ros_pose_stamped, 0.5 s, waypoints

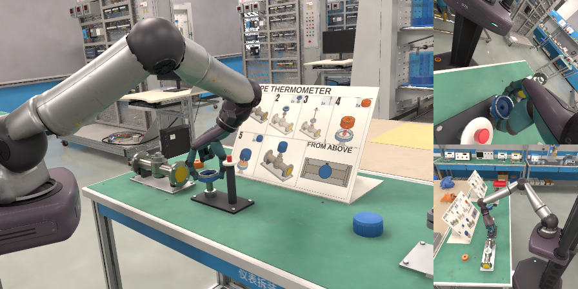R 485 101 870, 0 0 -100, -85 53 0, 52, tips 15 13 125, 24 80 125, 6 80 125, -10 40 59, -21 40 53. Base. Camera 190 -858 1214, 31 92 -26, 94 -34 -8
pose: {position: {x: 0.4846, y: 0.1006, z: 0.8699}, orientation: {x: -0.485, y: 0.874, z: 0.000, w: 0.002}}
gripper: {position: 0.0517}
thumb: {thumb_x: 0.0153, thumb_y: 0.0134, thumb_z: 0.1245}
index: {index_x: 0.0238, index_y: 0.0803, index_z: 0.1253}
middle: {middle_x: 0.0059, middle_y: 0.0798, middle_z: 0.1253}
ring: {ring_x: -0.0095, ring_y: 0.0399, ring_z: 0.0588}
little: {little_x: -0.0211, little_y: 0.0398, little_z: 0.0532}
base: {forward: 0.0000, left: 0.0000, turn_left: 0.000}

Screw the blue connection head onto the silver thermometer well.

pose: {position: {x: 0.4830, y: 0.1034, z: 0.9031}, orientation: {x: -0.470, y: 0.883, z: 0.001, w: 0.001}}
gripper: {position: 0.0369}
thumb: {thumb_x: 0.0154, thumb_y: 0.0304, thumb_z: 0.1217}
index: {index_x: 0.0233, index_y: 0.0729, index_z: 0.1247}
middle: {middle_x: 0.0060, middle_y: 0.0724, middle_z: 0.1240}
ring: {ring_x: -0.0105, ring_y: 0.0416, ring_z: 0.0564}
little: {little_x: -0.0212, little_y: 0.0408, little_z: 0.0515}
base: {forward: -0.0001, left: 0.0001, turn_left: 0.000}
